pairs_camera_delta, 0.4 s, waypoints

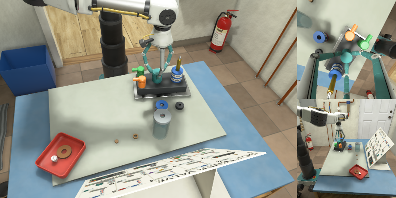R 37 -108 860, -4 65 76, -14 -76 64, 39, tips 0 -26 199, 23 13 199, -22 13 199. Base. Camera 1484, 5 -65 -76

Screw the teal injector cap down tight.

position x=+0 y=+0 z=+1 rotation rx=-1.6 ry=+25.4 rz=+29.6 grip=-19 thumb thumb_x=+0 thumb_y=+13 thumb_z=-4 index index_x=-19 index_y=-10 index_z=-6 middle middle_x=+19 middle_y=-12 middle_z=-6 | base forward=+0 left=+1 turn_left=+0.0
